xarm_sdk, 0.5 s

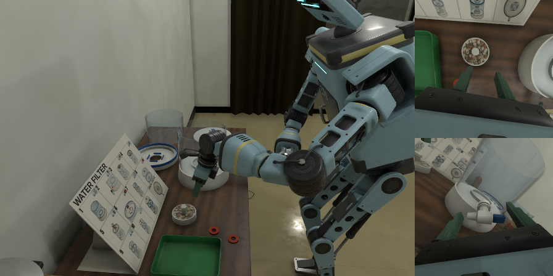R 448 -5 82, 100 1 0, 1 -64 77, 96. L 583 251 118, 29 -6 -96, -19 -98 1, 50. Base. Camera 450 1092 761, 10 -88 -46, -100 -10 -3
right.set_servo_cartesian([448.2, -4.8, 81.8, 90.1, -39.9, 90.5])
right.set_gripper_position(744)
left.set_servo_cartesian([582.9, 250.7, 118.4, 179.6, -17.0, -11.0])
left.set_gripper_position(385)
base.move(0.0, 0.0, 0.0)

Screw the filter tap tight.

right.set_servo_cartesian([443.6, 11.8, 125.7, 90.1, -40.0, 90.5])
left.set_servo_cartesian([582.9, 250.7, 118.5, 179.6, -17.0, -11.0])
